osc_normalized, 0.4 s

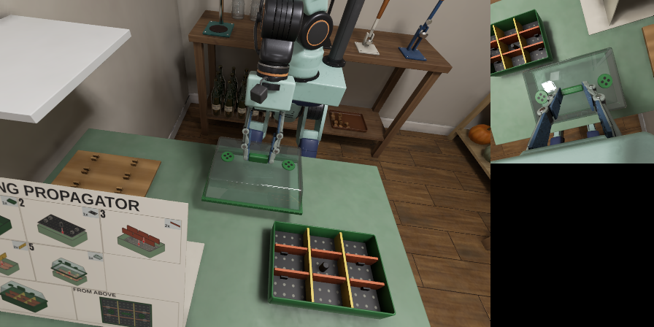R 457 -90 168, 27 1 -96, 4 -100 1, 49. Base. Camera 858 -90 584, -65 -5 -76, -16 98 7

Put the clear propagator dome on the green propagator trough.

[0.286, 0.358, 0.291, 0.005, -0.009, -0.003, 0.43, 0.000, 0.000, 0.000]
